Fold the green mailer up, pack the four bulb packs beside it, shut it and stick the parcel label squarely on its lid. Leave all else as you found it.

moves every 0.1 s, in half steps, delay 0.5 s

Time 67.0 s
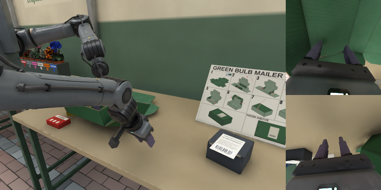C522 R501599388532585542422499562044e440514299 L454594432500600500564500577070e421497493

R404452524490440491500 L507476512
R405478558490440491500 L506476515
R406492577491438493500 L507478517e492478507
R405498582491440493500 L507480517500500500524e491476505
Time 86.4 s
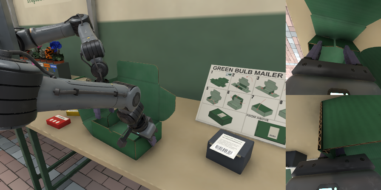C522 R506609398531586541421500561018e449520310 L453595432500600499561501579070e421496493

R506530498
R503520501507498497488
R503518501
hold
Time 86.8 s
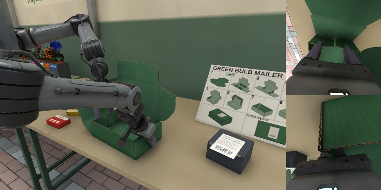C522 R506609398531586540421500561017e449520310 L453595432500600499561501579070e421497493

hold
hold
hold
hold
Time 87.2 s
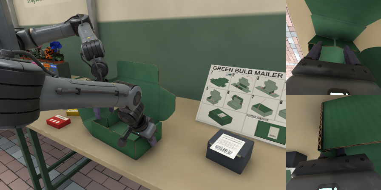C522 R505609398531587540421500561018e449520310 L453595432500600499561501579070e421497493

hold
hold
hold
hold
hold
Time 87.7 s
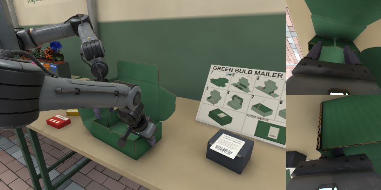C522 R505609398531586540421500561013e449520310 L453595432500600499561501579070e421497493

R503520501 L498490505
R501518502 L498462505
L497426503
L490410508503504501500e476430505
L474430521504524500500e468420506
L458462531507544502509e470438512
L450484537508556503500
L448496537510560503500
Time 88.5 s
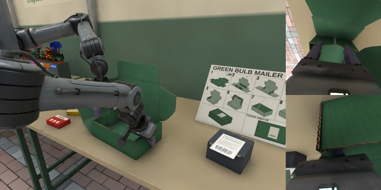C522 R505609398530586540421499561013e449520310 L453591433500600499561500579070e420495494

L448502537509562501500
L448502537509562501500
L448500537510560503500e478472515
L450500537510560503500e477472513
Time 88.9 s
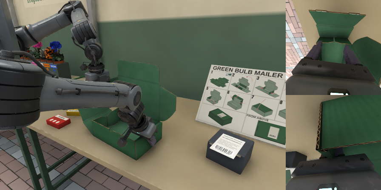C522 R505609398530586540421499561013e449520310 L448576437500600503574498567070e414480496

L450502537509560501500e476476516
L448502537509560501500
L448500537510560503500
L450500537510560503500
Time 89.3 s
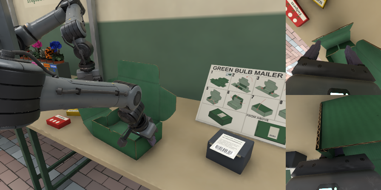C522 R506609398530586540421500561013e449520310 L436576445502600509597496525079e410474501

L455500533509554501500
L461500528507544502500
L476502516504524500500
hold
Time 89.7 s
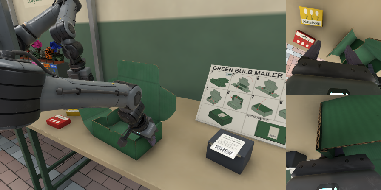C522 R506609398530586540421500561013e449520311 L425576453507599514598496479079e404469505

hold
L500500500501500502500
hold
hold
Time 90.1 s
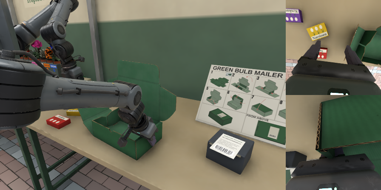C522 R506609398530586540421500561013e449520311 L416576460512598516581500441079e400466509

hold
hold
L496500501
hold
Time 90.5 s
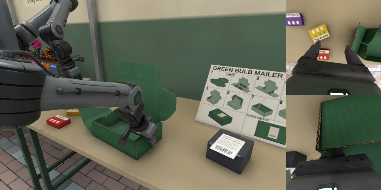C522 R506609398530586540421500561013e449520311 L415576461513598517579500439079e399466509

L496502501
hold
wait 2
L499526503e513512495
L502556506e531530490
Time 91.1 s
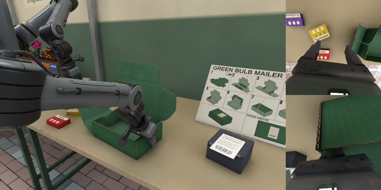C522 R506609398530586540421500561013e449520311 L415576461512598517579501439079e399466509

L505576507e542548488
L507582506e545558489
L514574499e542554486
L524556489
L527516481
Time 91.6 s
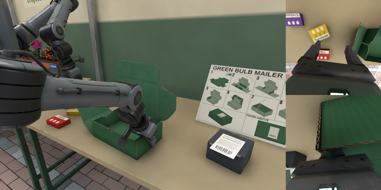C522 R506609398530586540421500561013e449520311 L415578461512598517579501439079e401467509

L528480478
L535464474
L541464467
L546470463
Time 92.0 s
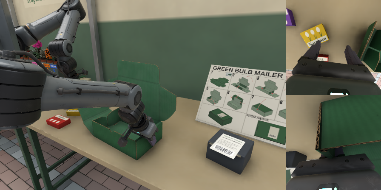C522 R506609398530587540421500561013e449520311 L417595462512598517579501439079e410479506

L551476461500500500505
L553484460501500497500e509492458
L552488463503500497509
L545486467503500497500
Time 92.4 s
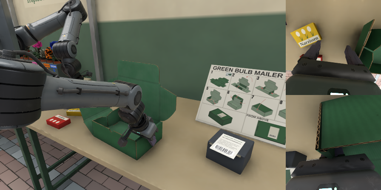C522 R506609398530587540421500561013e449520311 L424594457512598517579501439079e412479502

L540484471503500497500
L541490473505500496500
L545502472505500496500
L545520472505500496500
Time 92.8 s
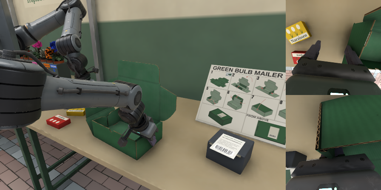C522 R506609398531586540421500561013e449520311 L436588448513598517579500439079e413477494

L544534474506500493492
L536538477506500493500
L530536482506500493474
L523530487505500496500
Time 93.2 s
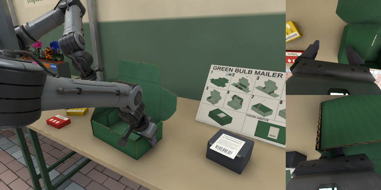C522 R506609398530586540421499561013e449520311 L446585441515597520579500439088e415476485

L517526493505500496487
L502528506505500496500
L488530518507500495490
L486538518507500495500
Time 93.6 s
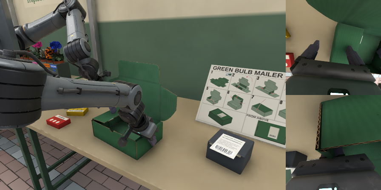C522 R506609398531586540421500562013e449520311 L456591436518595525579500439087e419482474

L491546514507500495486e513542495
L494548511e514548497
L494540507503500501482e511542500
L488526509e507526506
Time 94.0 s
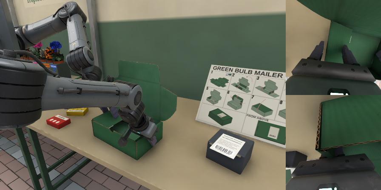C522 R506609398531586540421500562013e450520311 L460596434522594528579500439060e420487468

L483514511501500502492e504512509
L483512511
L485514510
L485518510
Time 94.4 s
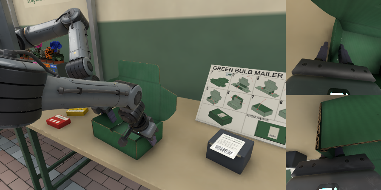C522 R506609398531586540421500561013e449520311 L459605437525591531579499439037e422494468

L486522508
L486524508
L487528510503500501500e505528502
L487526510e506534504
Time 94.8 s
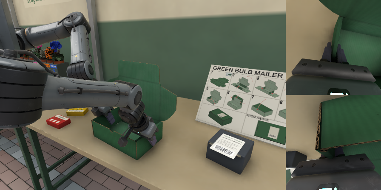C522 R506609398531586540421500561013e450520311 L458607437526591531579499439018e423497469

L489522511506502498489e504528500
L489520511
L489520511507502497500
hold
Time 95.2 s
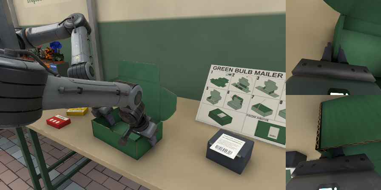C522 R506609398531587540421500561013e450520311 L457609438525592531579499439017e423498470

hold
hold
hold
hold
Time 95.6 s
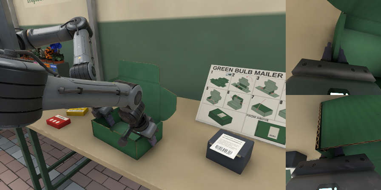C522 R506609398531587539421500561013e450520311 L457610437523593529579499439017e424502473

hold
hold
L490524513
L490528513
L490530513
L490534513
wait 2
L488534513509500495510
L486534514509500495504
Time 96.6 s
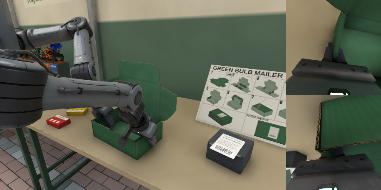C522 R506609398531587540421500561013e450520311 L457610437523593529579500439013e424502473

L484534515
hold
hold
L487530516509500495500
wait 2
R499512503 L497510514512502493507
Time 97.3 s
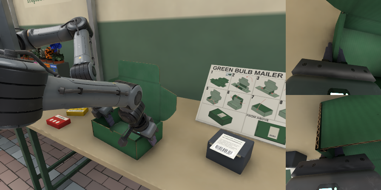C522 R506609398531587540421500561013e449520311 L457610437523593529579500439013e424502473

R502510506 L503490514
R505506507 L505466513
L505444509
L503424503e485434495
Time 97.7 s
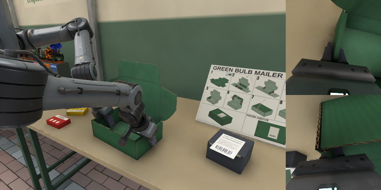C522 R506609398531587540421500561013e450520311 L457611437521594528580500440017e424502474

R499508503 L500416504e478418498
R489508511506506498500 L495416519498498501500e470414516
R478508521504512499500 L487428544494494502540e466422545
R460508535504518499500e505504509 L473454575486486508540e470448593
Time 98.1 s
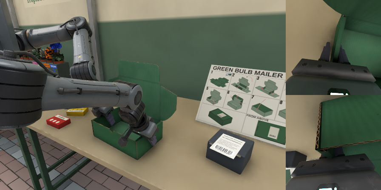C522 R506609399531586540421500561013e450520311 L457608439522592531579501439024e424500473

R448508542504524499500e508504516 L465480597477476513540e468478634
R443508546504528499500e514510525 L462494607473474515540e459498649
R439508547504530499500e518514536 L462498607473474515540e446506648
R440508545504528499500e521514543 L464498600475474514540e439512631
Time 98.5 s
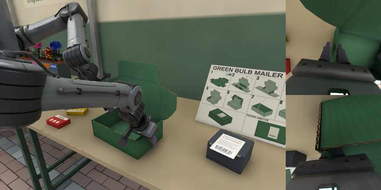C522 R506609399532586540422500562013e450521311 L457590440524592531580500439024e419484475

R445508541504526499500 L467498592477476513528e435514613
R455508534504522499500 L472500577480482510500e440514588
R467508526503516497513 L479500555486486508500
R482508514 L488500530493492505500
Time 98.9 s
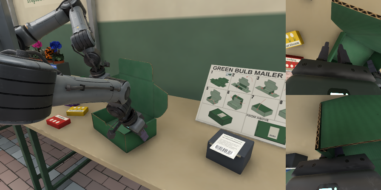C522 R497608407538586535433500574013e452521315 L451583459513597520588498452038e411477501

hold
L500502500
L500502500500500500500
R496510500
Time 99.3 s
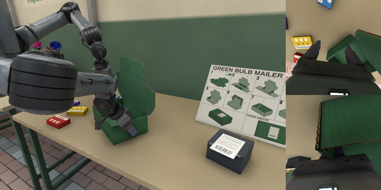C522 R486608415544586527448500585013e457522326 L444582480502600503595499468080e397479526

hold
hold
hold
hold
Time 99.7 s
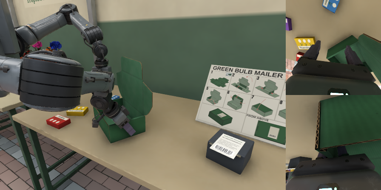C522 R484608417545585526451499587026e458523328 L442582483500600500596500472080e394480530

R497504497 L497496499
R497494497e499488498 L497484499e500484500
R497478499e500474500 L498472501e500468500
R500462500e500464500 L500462500e500460500
R500454500e499460498 L500454500e498458501
R500454500e499458498 L500454500e498458501
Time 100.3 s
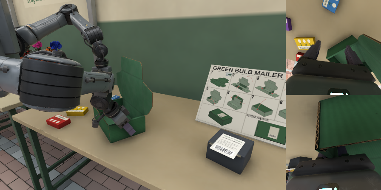C522 R484608418545585526451499587026e458523328 L443582484500600500596500472080e394481530

R500456500e500458500 L500456500e500458500
R500460500e500458500 L500460500e500460500
R502460499e500460500 L500460500e500460500
R500464500e500462500 L500464500e500462500
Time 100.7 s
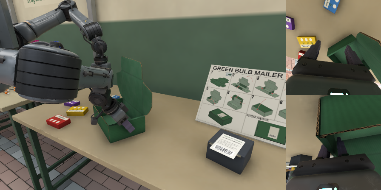C522 R483603417546585526451499587026e458518328 L442576483500600500596500472080e394475530

R500462500e500462500 L500462500e500462500
R500464500e501464502 L500464500e500464500
R500466500e500466500 L500466500e500466500
R500468500e500466500 L500468500e502466499
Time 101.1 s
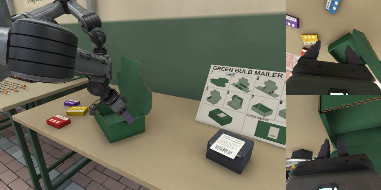C522 R483593417546585527451499587026e458508328 L442566483500600500596500472080e393465530

R500464500e500464500 L500464500e502464499
R500464500e500464500 L500464500e500462500
R500464500e500464500 L500464500e500464500
R500464500e500464500 L500464500e500464500
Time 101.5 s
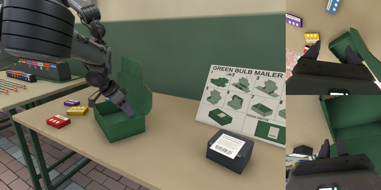C522 R483585417546585527451499587026e458500328 L442557484500600500596500472080e393457530

R500464500e500464500 L500464500e500464500
R500464500e500464500 L500464500e501464502
R500470500e501464502 L500470500e503466501
R500478500e501470502 L500478500e504470500
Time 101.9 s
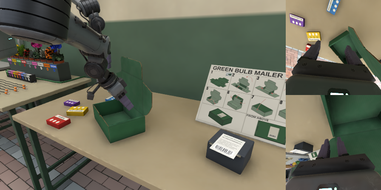C522 R483577417546585527451499587026e458492328 L442549483500600500596500472080e393448530

R500488500 L500490500
hold
hold
hold
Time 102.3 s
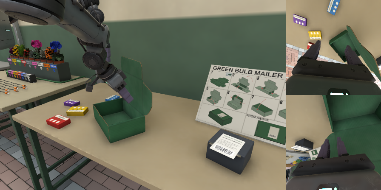C522 R483568417546585527451499587026e458484328 L442541483500600500596500472080e393440530

hold
R503502492497492503514 L485516489500488500511
R507502484491484505500 L467536476500476500500
R510504477488476507500 L450554466500468500500
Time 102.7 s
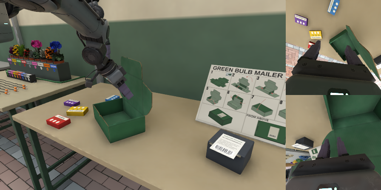C522 R483566417546585527451499587026e458480328 L442539483500600500596500472080e394437530

R511504474484470508500 L442566460500460500500
R514504469483464511500 L435574454500454500500e528542495
R517506466481460512500 L430576452500450500500
R519506465479460512500 L429578450500450500500
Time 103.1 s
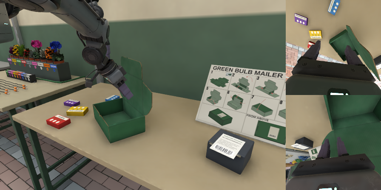C522 R484566417545585527449499586026e458479327 L441540483500600500597500475080e394438530

R517506466479460512500 L430578452500450500500
R517504466481458512500e506478515 L430578452500448500500
R516506464478458511500 L429578450500448500500
R516506464478460511500e508490516 L429578450500450500500e536582456
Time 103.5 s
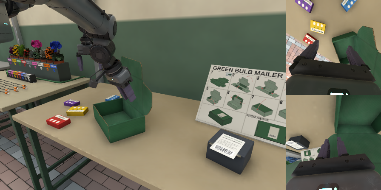C522 R486567411533591525431505572026e456477324 L429554474500600500600500505091e399446530

R515506466481460512500e512486530 L429578455499450498500e532584451
R516506468481462512500 L433574455497452499500
R515504473484468508500 L438568457498456501500e504600462
R509504479488474507500 L448558466500464500500e492600475
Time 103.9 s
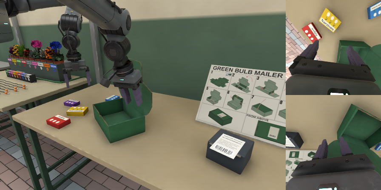C522 R490568403517597519411506546040e457473325 L413571463500600500591500542091e408461524

R506502483489480504500 L459542473500474500500e484582487
R505502492493490503500 L480522486500486500500e487548494
hold
R500500500500500500500
